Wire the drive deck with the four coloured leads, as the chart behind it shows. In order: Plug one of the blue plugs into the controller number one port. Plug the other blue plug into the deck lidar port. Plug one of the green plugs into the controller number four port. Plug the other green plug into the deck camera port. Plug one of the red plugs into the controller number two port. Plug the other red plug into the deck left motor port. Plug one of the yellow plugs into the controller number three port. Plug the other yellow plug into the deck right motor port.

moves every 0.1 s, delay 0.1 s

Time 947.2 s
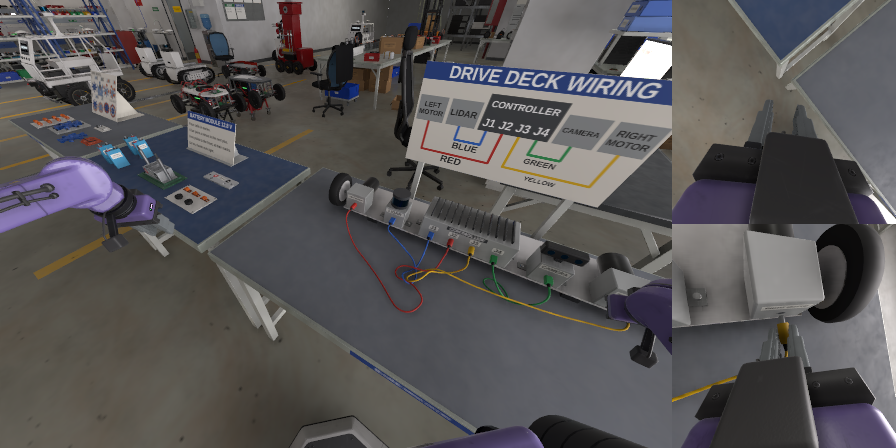C543 R672631307559575529577458452015e624598209 L390604350494591540599499515030e381543246

hold
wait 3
R502500502499500500500
R503500504
R504500506
R504500506
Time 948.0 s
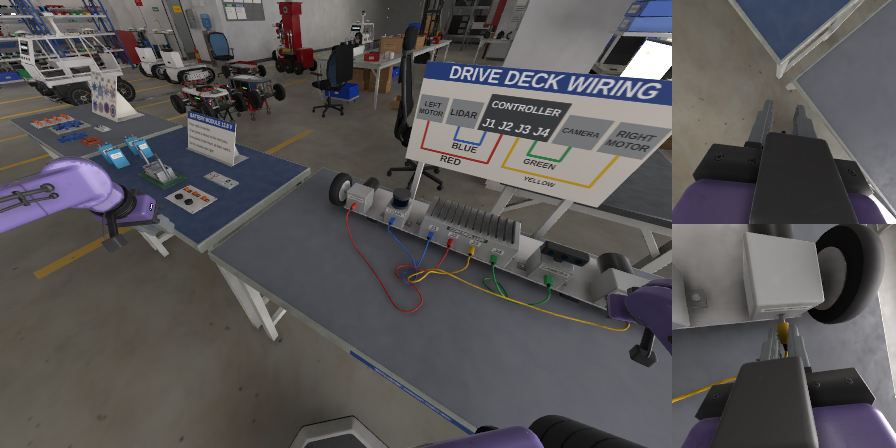C543 R673631308559575528577458452015e625598210 L390604350494591540599499515030e381543246

R504500506
R505500507
R505500508
R506500508
R506500510
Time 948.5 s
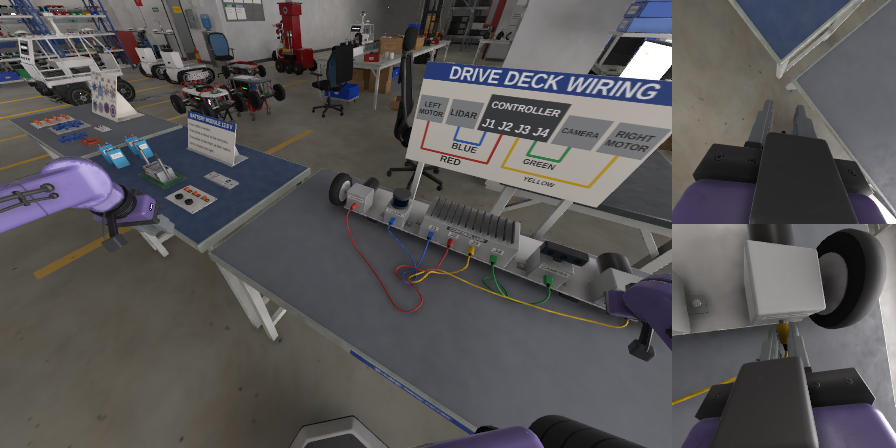C543 R674631310559576527577458452015e626597213 L391604350495591540599499515030e382543246

R507500511 L501500501
R505500509
R501501501501499500500
R501501501501499499500
L502501503
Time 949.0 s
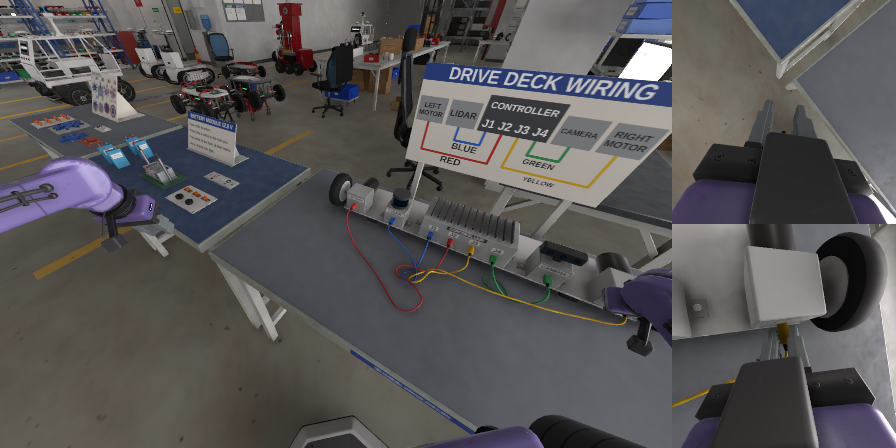C543 R674631311558577527577458452015e627597214 L390604350495591540599499515030e381543246

hold
hold
hold
R500500503502499499500
R500500503503499499516
hold
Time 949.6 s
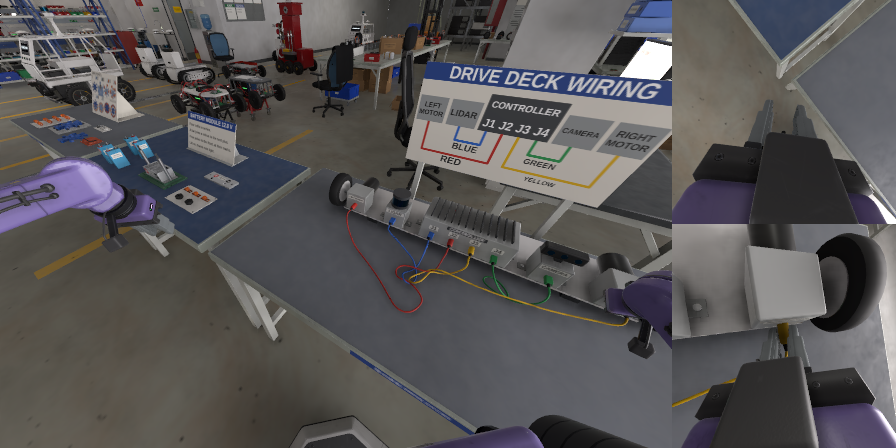C543 R674631310559576528577457452018e626597213 L390604350494591540599499515030e381543246

R501500501502499500500
R500500500
R500499498 L500499500
R497496497
R494491496
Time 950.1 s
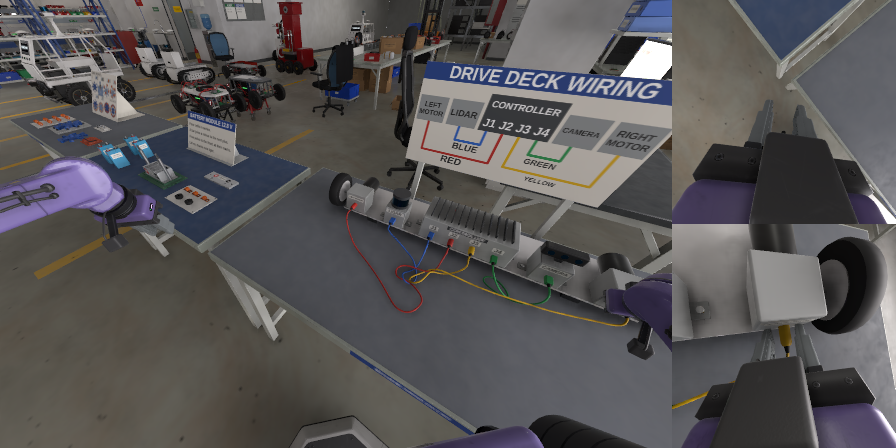C543 R674631311559575530577458452031e625598212 L390604350494591540599499515030e381543246

R487482493
R481473492500500501500
R472463491500500503500
R463457493501501506500
R450457498502502511500
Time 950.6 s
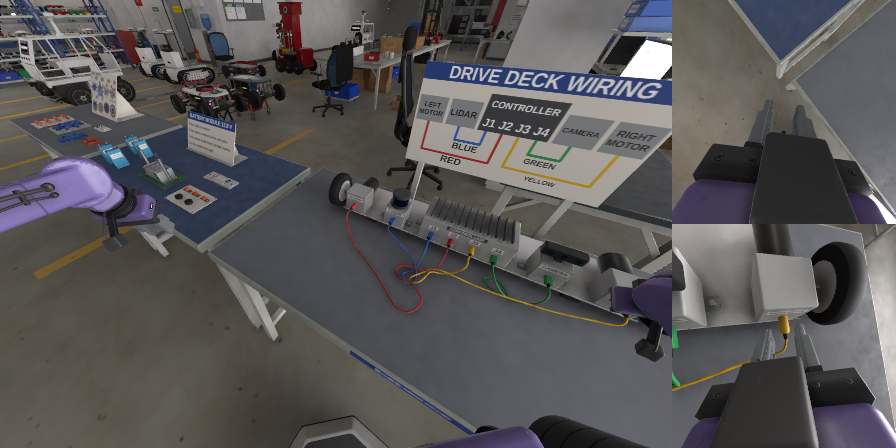C543 R667621308558576531578460452031e624596209 L390604350494591540599499515030e381543246

R439460504504502516515e508488511
R431464509504502520500e511486516
R427467511505501522515e512482519
R427468511504501522500
R431470510504501521510 L500501499
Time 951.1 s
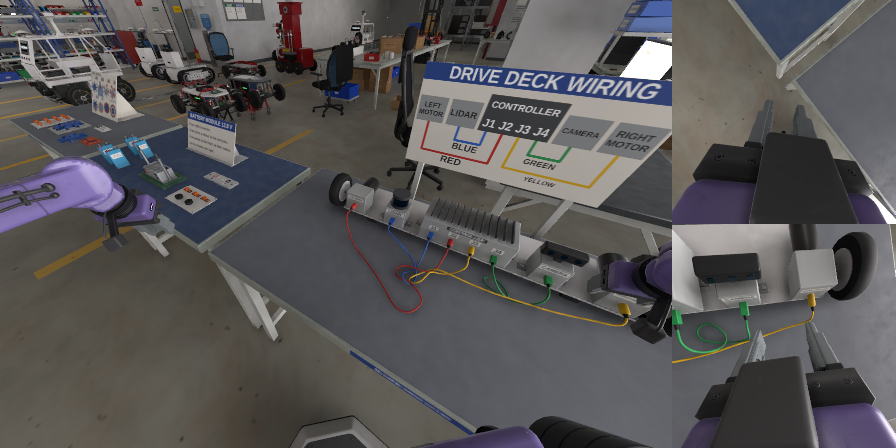C543 R641605310539585534584482448060e628590214 L390604350494591540599499515030e381544246

R444474508502500516500
R460481506502500512500
R477490503 L500500500
R490496502
hold
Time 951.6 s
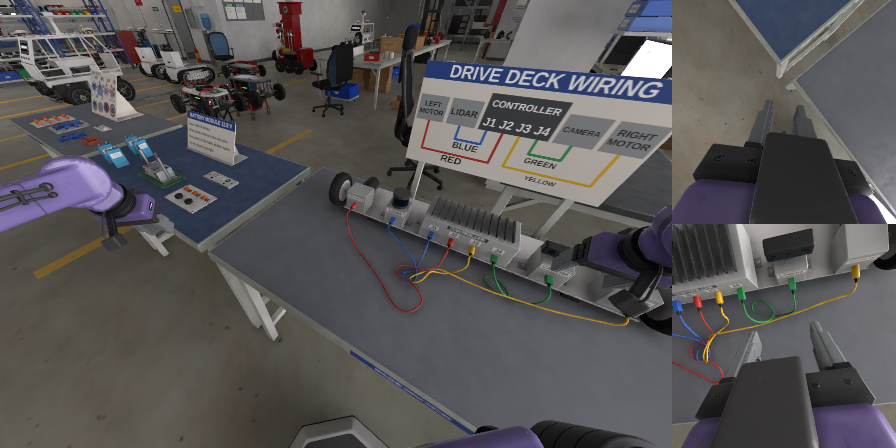C543 R622596312523590537585500447070e631583220 L390603350494591540599499515030e381543246

hold
hold
hold
hold
hold
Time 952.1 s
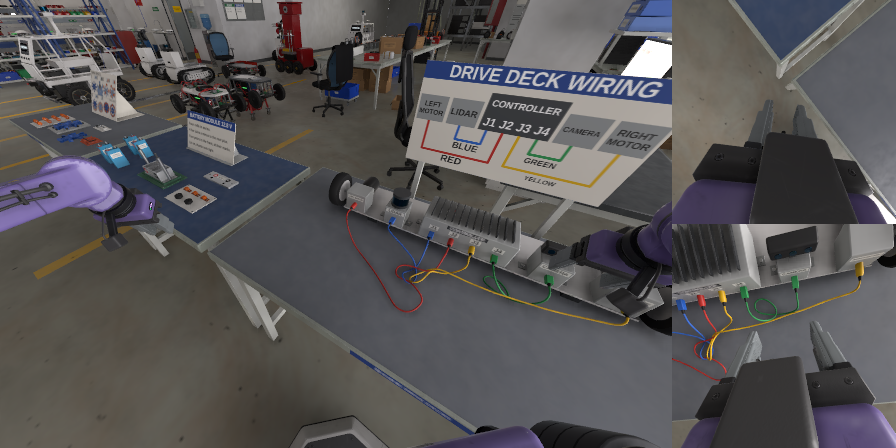C543 R621596312522590537585501447070e631583220 L390603350494591540599499515030e381543246

hold
hold
hold
hold
hold
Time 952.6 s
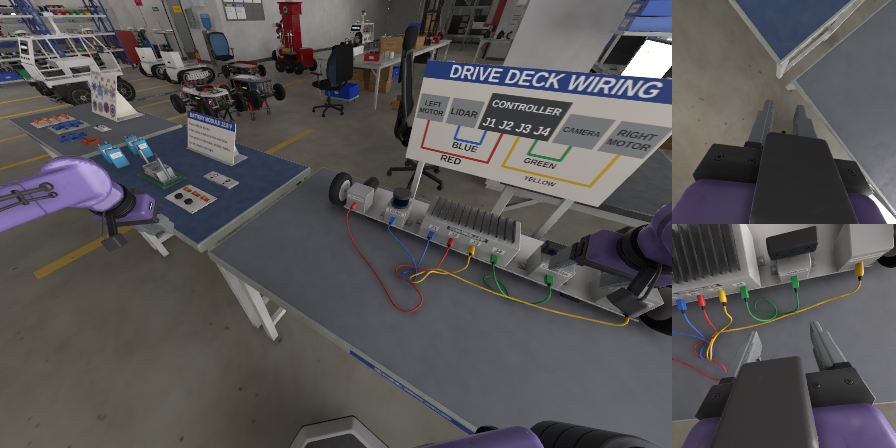C543 R621596312522590537585501447070e631583220 L390603350494591540599499515030e381543246

done
